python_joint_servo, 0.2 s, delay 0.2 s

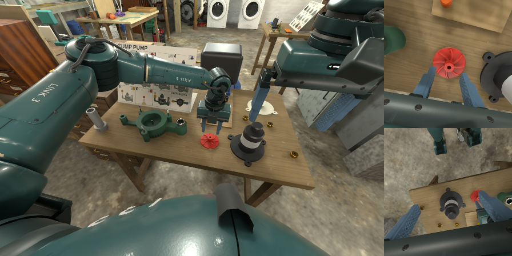R joints 121 38 -88 117 -59 98 -99, 333 -116 308, 0 0 -100, 0 100 0, 110. L joints 96 12 -109 80 -81 75 -115, 494 24 72, 0 1 -100, 0 -100 -1, 46. Torso joints 359. Base. Head 12 47. Camera 107 17 487, 67 14 -73, 21 -98 0
right.servo_j([2.111, 0.670, -1.535, 2.036, -1.022, 1.703, -1.729])
right.gripper.move(0.110)
left.servo_j([1.675, 0.215, -1.897, 1.393, -1.413, 1.301, -2.001])
left.gripper.move(0.046)
torso.move(0.359)
base.move(0.000, 0.000, 0.000)
head.move(0.212, 0.817)

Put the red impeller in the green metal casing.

left.servo_j([1.656, 0.208, -1.906, 1.385, -1.425, 1.285, -2.000])
